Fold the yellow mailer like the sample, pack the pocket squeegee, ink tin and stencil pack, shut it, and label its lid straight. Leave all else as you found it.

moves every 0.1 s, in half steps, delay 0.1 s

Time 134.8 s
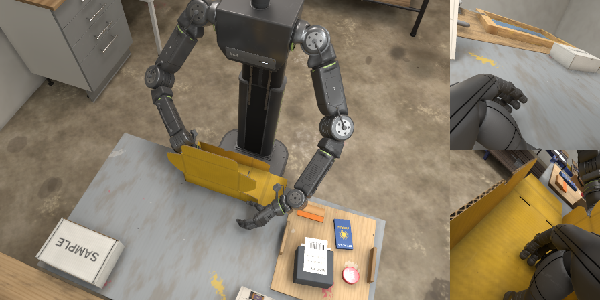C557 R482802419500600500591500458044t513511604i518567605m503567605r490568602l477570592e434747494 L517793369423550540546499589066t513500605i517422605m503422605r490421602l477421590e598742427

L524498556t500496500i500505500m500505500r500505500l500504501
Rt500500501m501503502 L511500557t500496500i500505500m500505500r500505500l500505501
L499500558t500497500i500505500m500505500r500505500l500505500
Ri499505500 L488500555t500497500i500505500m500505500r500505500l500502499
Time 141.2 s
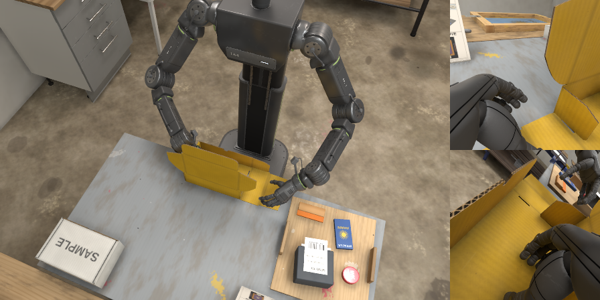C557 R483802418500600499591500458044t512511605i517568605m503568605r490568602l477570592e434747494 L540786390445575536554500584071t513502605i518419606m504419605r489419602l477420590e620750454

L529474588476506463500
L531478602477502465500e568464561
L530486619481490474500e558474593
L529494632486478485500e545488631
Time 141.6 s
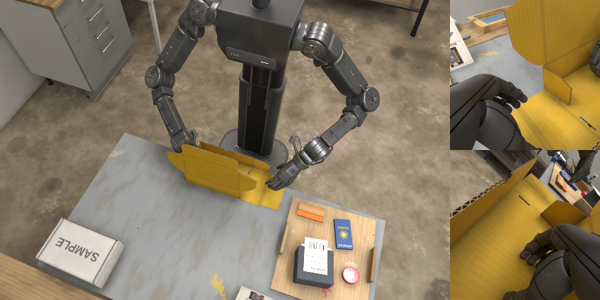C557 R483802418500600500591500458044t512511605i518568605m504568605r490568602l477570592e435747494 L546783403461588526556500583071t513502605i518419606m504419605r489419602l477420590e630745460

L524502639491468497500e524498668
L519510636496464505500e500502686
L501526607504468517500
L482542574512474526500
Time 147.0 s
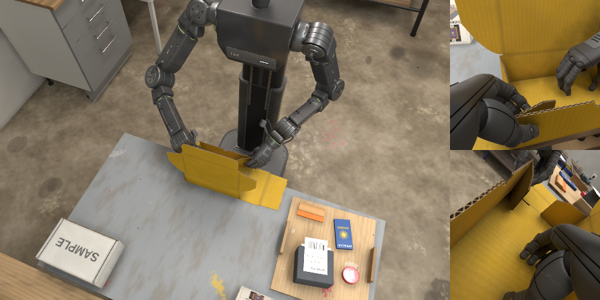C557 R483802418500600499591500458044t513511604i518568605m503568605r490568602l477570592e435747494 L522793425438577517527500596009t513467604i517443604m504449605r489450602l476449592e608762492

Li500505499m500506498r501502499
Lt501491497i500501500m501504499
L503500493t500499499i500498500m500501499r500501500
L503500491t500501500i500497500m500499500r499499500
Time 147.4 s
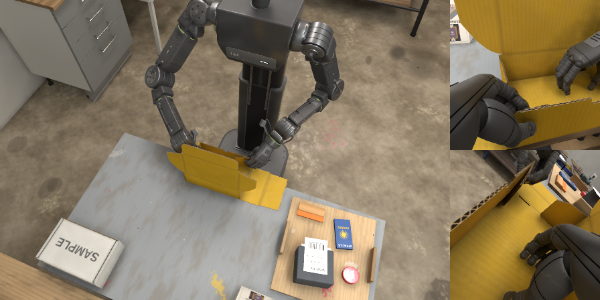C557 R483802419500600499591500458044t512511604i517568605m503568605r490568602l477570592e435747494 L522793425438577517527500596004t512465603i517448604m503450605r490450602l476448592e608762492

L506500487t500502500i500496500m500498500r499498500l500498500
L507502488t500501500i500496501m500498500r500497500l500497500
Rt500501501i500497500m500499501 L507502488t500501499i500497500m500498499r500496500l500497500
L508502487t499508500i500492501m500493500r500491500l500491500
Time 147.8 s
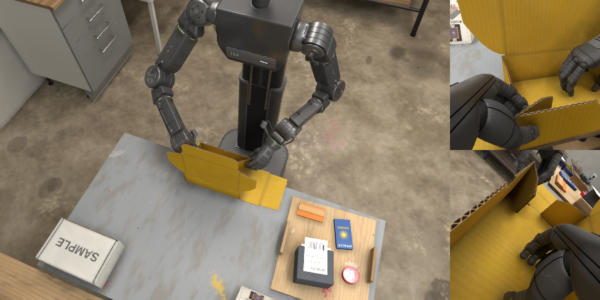C557 R483802419500600499591500458044t512511604i518568605m503568605r490568602l477570592e435747494 L522793423438577517527500596013t513470604i517443604m503447605r489448602l476446592e609762491

L513500484t499517500i500484501m500488500r500489500l500488500
Rt500501500 L518498484t500525499i500476500m500484500r500484500l499484500
Rm501499501 L522498483t500522500i500479500m500482500r501485501l500486500
L524498482t500515500i500489500m500485500r500485500l501488499
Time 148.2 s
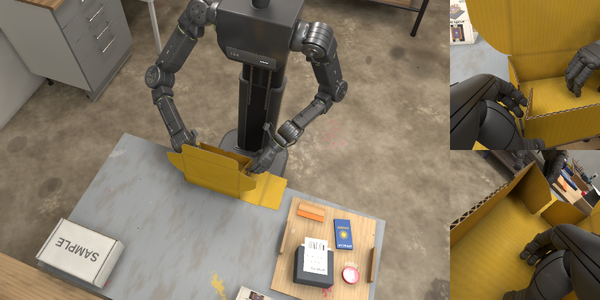C557 R483802418499600500591500458044t513511605i518567605m503568605r490568602l477570592e435747494 L525793421438577517527500596050t513490604i517422605m503433605r489433602l476431592e611761489

L524498482t500506500i500496500m500491500
Ri500498500 L526498485502502503500i500502500l501496498
L533498493509506513500i500503500r500498500
L542498499515510526500i500504500
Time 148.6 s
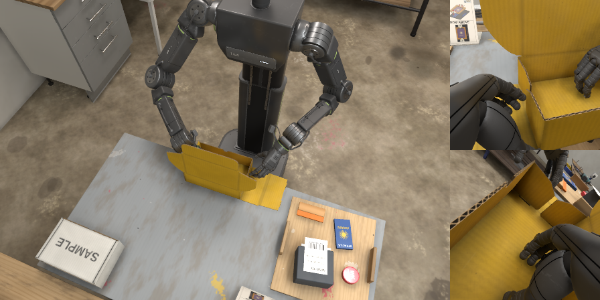C557 R483802418500600499591500458044t513511605i518567605m503568605r490568602l477570592e435747494 L530792418437576518527500596068t512500604i517416605m503422605r489422602l477423591e615759487

L547496503520514535500i500504500
Rt499501499 L552496502522514538500
Rm500499501 L556498502523512535500e569432448
L562500503525508534500e538462489
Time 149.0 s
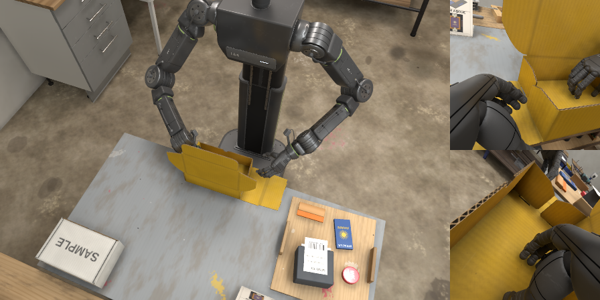C557 R483802418500600499591500458044t513511604i518567605m504568605r490568602l477570592e434747494 L537791419426560532536495593066t513499604i517421605m503421605r489421602l477423591e629749478

L570502512526504536500e513492535
Rt500502500i500499500 L582504523527502537500e497506562
L594508534528498536500e494508571
L598524536530496535500e488510563
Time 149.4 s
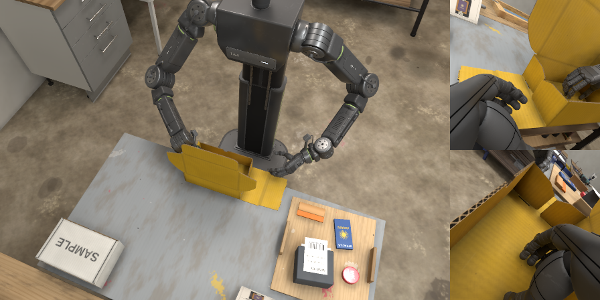C557 R483802418500600499591499458044t512511604i518567605m503568605r490568602l477570592e435747494 L552792422416536542540488591066t513499604i517421605m503421605r489421602l477423591e634745483

L582556530531494532500
L560584516529492529500
Rt500502501i500499501 L530592495524492525500
L506580472518494517500
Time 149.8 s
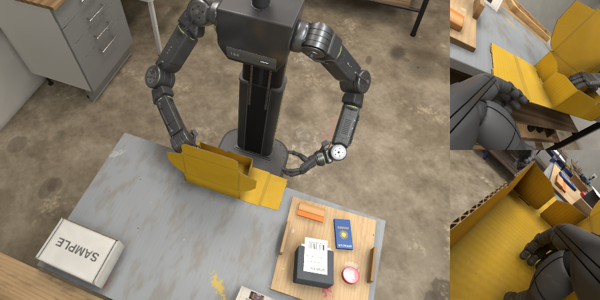C557 R483802418500600499591500458044t512511604i518567605m503568605r490568602l477570592e434747494 L564801426411515542539480590066t513499604i517421605m503421605r489421602l477423591e630749488

Ri500500501 L485550452511496510500
Rm500500501 L478524445
Rt500501500 L481506460
L489500479
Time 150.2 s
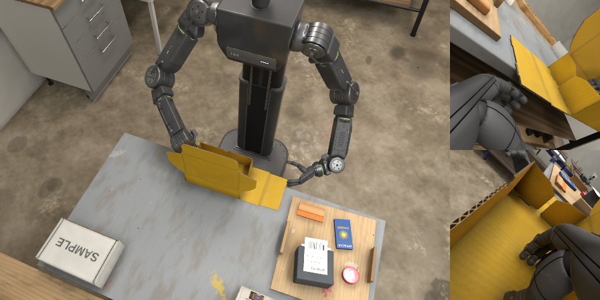C557 R483802418500600499591500458043t512512605i518567606m503568606r490568602l477570592e434747494 L562809418409506541539477589066t513499604i517421605m503421605r489421602l477423591e619757478

L496500493
Ri500500499 L499500498
hold
Rt501500500
Le512490490
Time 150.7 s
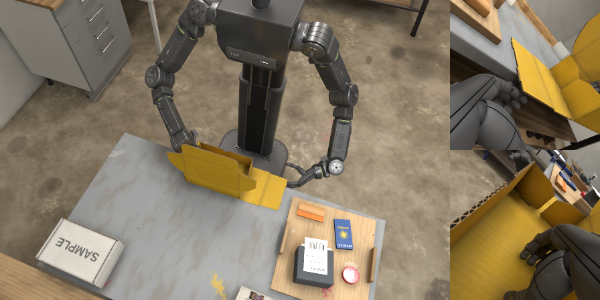C557 R483802418500600499591500458043t512512605i518567605m503568605r490568602l477570592e434747494 L562809417409507541538477589066t513499604i517421605m503421605r489421602l477423591e619757478

Le525482479
Le532474469
Ri500501501 Le533472466
hold
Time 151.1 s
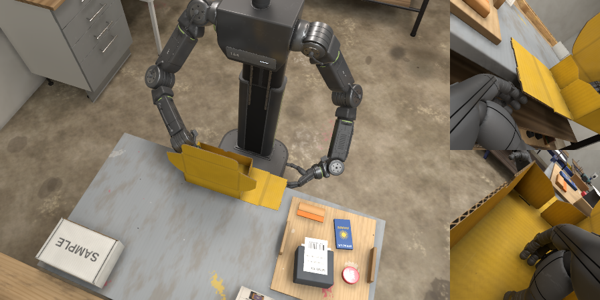C557 R483802418499600499591500458044t512511605i518567605m503568605r490568602l477570592e435747494 L562809417409507541538477589066t513499604i517421605m503421605r489421602l477423591e622755475

Le515486483
Rt501500500
hold
hold
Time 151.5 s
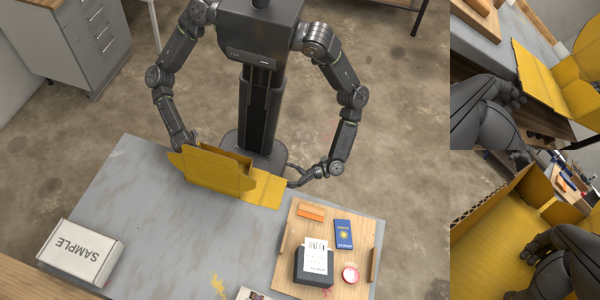C557 R483802418500600499591500458043t512512605i518567605m503568605r490568602l477570592e434747494 L562809417409507541538477589066t513499604i517421605m503421605r489421602l477423591e625752471

hold
Rt501499500i500502500 L498468501497502495500e521486515
L497438502495504489500e539470527
L493420500489510483500e549458520
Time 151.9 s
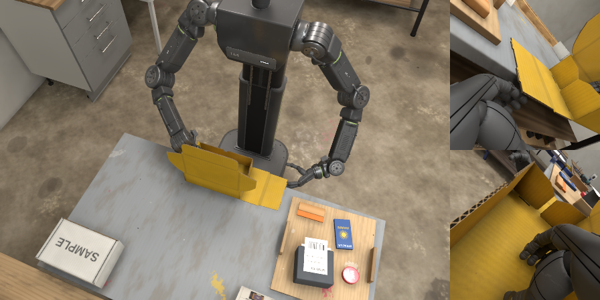C557 R483802418500600499591500458044t513511604i518567605m503568605r490568602l477570592e434747494 L562806417409509541538477589066t513499604i517421605m503421605r489421602l477423591e628750473

L488420496484518479500e548452497
L483430492481526479500e542450470
L481440489480530477500i501500500
L479448490479534478500
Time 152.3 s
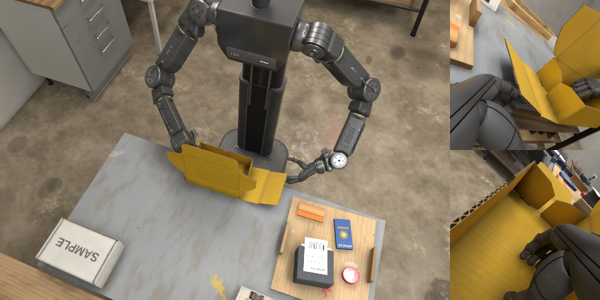C557 R483802418500600499591500458044t512511604i518567605m503568605r490568602l477570592e435747494 L560795417415521548544479588066t513499604i517422605m503421605r489421602l477423591e634743472

Ri500503500 L478452488479534478500
L476456489475534480500
Rm501500501 L472460487472532480500i501499500
L469464489470532484500
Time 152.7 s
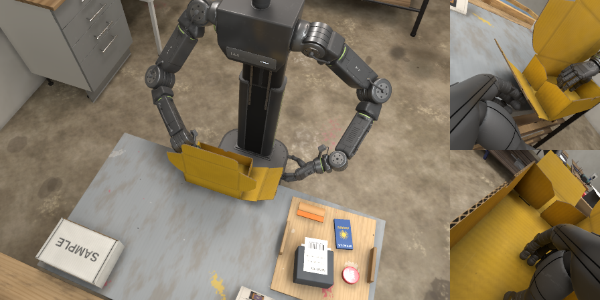C557 R483802418500600499591500458044t513511604i518567605m503568605r490568602l477570592e434747494 L557787415431541560560484579065t513499604i517422605m503421605r489421602l477423591e638734461

L466466489470532484500
Rt501499501i500503501 L466468489470532484500i501499500
L466468489469532485500
Rm500500501 L463470491468532487500
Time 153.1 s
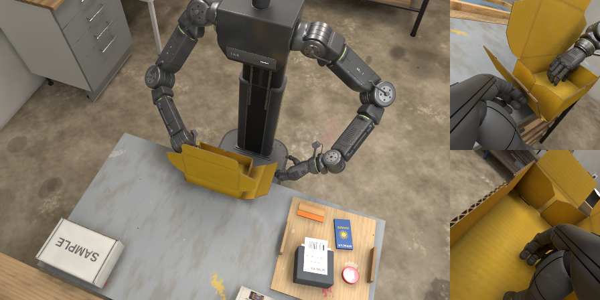C557 R483802418500600499591500458044t513511604i518567605m504568605r490568602l477570592e434747494 L553782413446556563571490570065t513499604i517422605m503421605r489421602l477423591e638732455

Ri499504500 L461474492467532490500i501498499
L457476492467532490500
L455478493467530493500
L453478495467530493500i501497500
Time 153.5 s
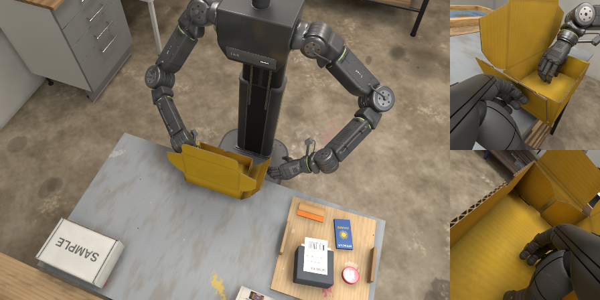C557 R483802418499600499591500458044t513512605i518567605m504568605r490568602l477570592e434747494 L547778411464573559584498554065t513499604i518423605m503421605r489421602l477423591e633733447

L452480496467530493500
Rt500498500 L447482496465532494500i501497500
L444486498465532494500
L441490501465530494500i500498500
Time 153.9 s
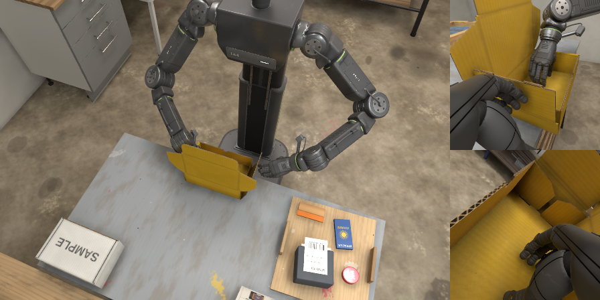C557 R483802418499600500591500458044t513512605i518568605m504568605r490568602l477570592e434747494 L540775410476583550592503540066t513499604i519421605m503421605r489421602l477423591e629734443

L439494502465530494500
Rt500497500 L443498501466532496500i499498500
L450502500467534497500e459504467
L458506498468534499500
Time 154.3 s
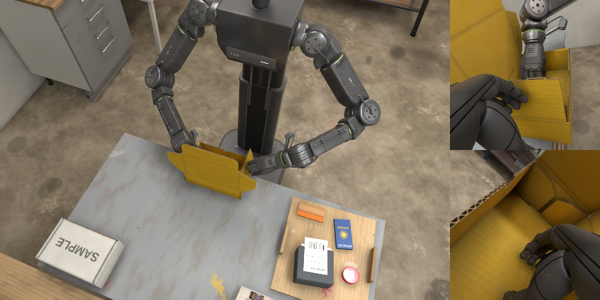C557 R483802418499600499591500458044t513511605i517568605m504568605r490568602l477570592e434747494 L530774409488593533598506519065t513499604i518422606m503421605r489421602l477423591e619738436

L463510498470534498500
Rt500497500 L465516497471536500500
L466520499472538501500i500495499
Rm500500501 L466528499472538501500i499494499
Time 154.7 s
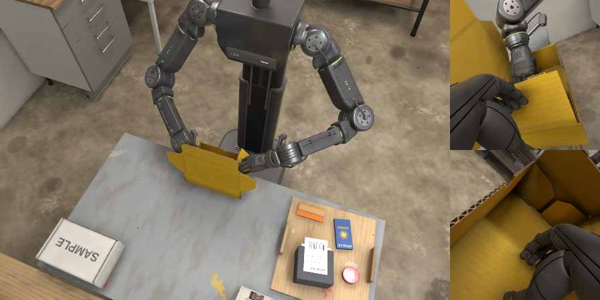C557 R483802418500600499591500458044t513511605i517568605m503568605r490568602l477570592e435747494 L524776408494598518600507497065t513499604i518424606m503421605r489421602l477422591e613739432

L468536499475538502500
L469548501478534503500
Rt501497500i500503501 L472556501483530499500i500496499
L482544502487520499500i500501500
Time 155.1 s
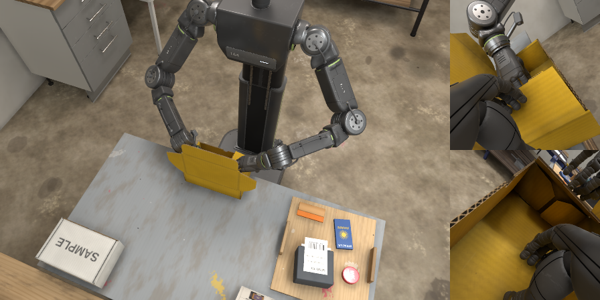C557 R483802418500600499591500458044t513511604i517568605m503568605r490568602l477570592e435747494 L519783408495600505596506474066t513499604i517418605m503423605r489421602l477422591e607742431

L489524502i501503500
L496508501497504499500m500498501
hold
Rt500498500 L500500500
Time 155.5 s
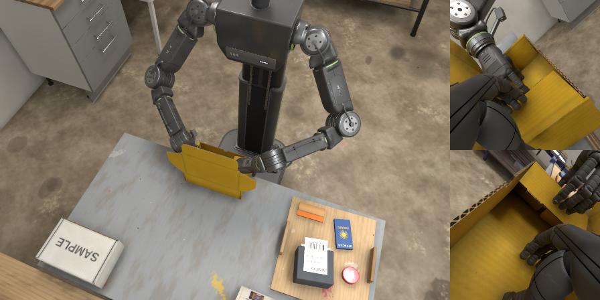C557 R482802418500600499591499458045t513510604i517568606m503568605r490568602l477570592e434747494 L517787408495600501594505467066t513499604i518421605m503421605r489421602l477422591e605743431

Rm500499500
Ri501503500 L498504501t500494501i500507501m500504500r500504500l500505501
Rt500499500 L496508505499502498500t500494500
L494514506501504497500i500506500m500505500r500504500l500505501
L494516506t500497500i500504500m500505500r500505500l499502499
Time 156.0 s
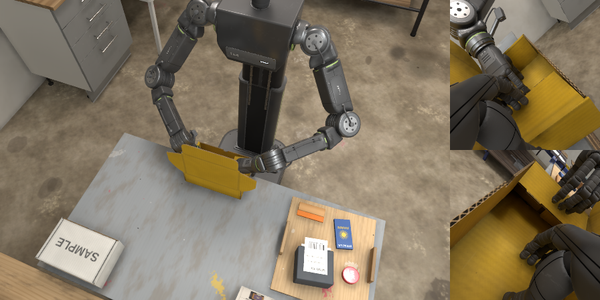C557 R482802418500600499591499458045t513510604i518568605m504568605r490568602l477570592e434747494 L517788408496600501594505467057t513495605i518427606m503424605r489424602l478429593e604743431

Rt499499500 L493518504t500496500i500504500m500505500l499500499
L495520503501500497500t500495500i500505500m500505500r500505500
L496522501502500496500i500505500m501505500r500505500l500502499
Rm499498500 L499524498508500495500t500501500i500505500m501505500r500505500l500504500
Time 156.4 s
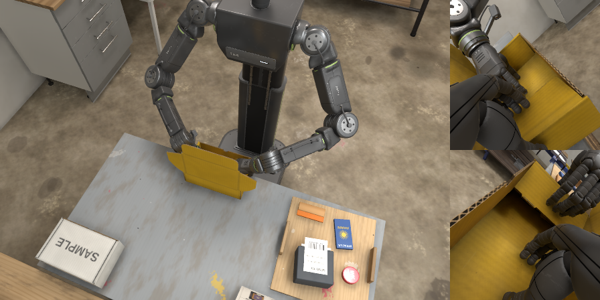C557 R482802418500600499591500458045t513510604i518568605m504568605r490568602l477570592e434747494 L516791409497600502594504466048t513491604i518432605m503429605r489430602l477430592e603744431

Ri500502500 L502526496513500491500t500492500m500501500r500506500l500504500
L504526495518500491500t500491500i500501500
Rt499500501m500498501 L507524496520500490500t501490499i500502500m500501500r500504500l500503500
L505522497520500490500i500503500m500503500r500501500l500503500e479496485
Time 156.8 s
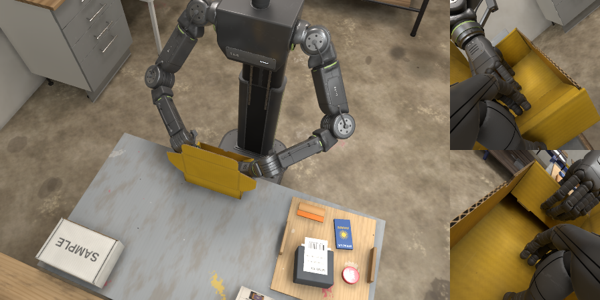C557 R483802418500600499591500458045t513510604i517568605m503568605r490568602l477570592e435747494 L516795408501600510594502466042t513488605i518435605m503431605r489435602l477434592e599745431

L505518497517500489500t501492499i500505499m500504500r500502500l500503500e481490482
Ri501502500 L504514495513500491500t500492499i500506499m500504500r500503499l500503500e485488481
L505508497512500492500t500491499i500506499m500504499l500503500e487488484
L505506497508500495500t500491498i500506499m500504499r500503500l500503500e491488487
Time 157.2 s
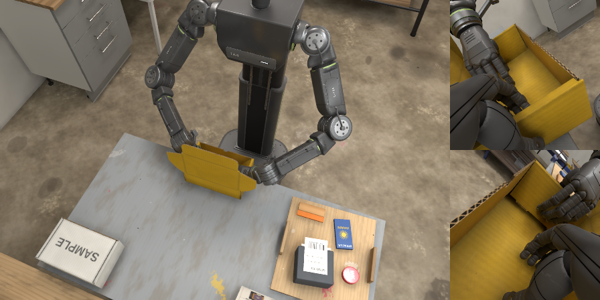C557 R483802418499600500591500458045t513510605i518568605m503568605r490568602l477570592e434747494 L518797408506598519594501466032t513482604i518439605m503436605r489437602l477438592e597743428

Rt499501500 L505504497507500496500t500490498i500506499m500504499l500503500e497486488
Ri500501501 L503502498t500490498i499507499m500504500r501503500e500486488
L503500498t500490498i499507499r501504499l500502500e503488491
L503498498t500489498i500508499m500504500r500502500l500502500
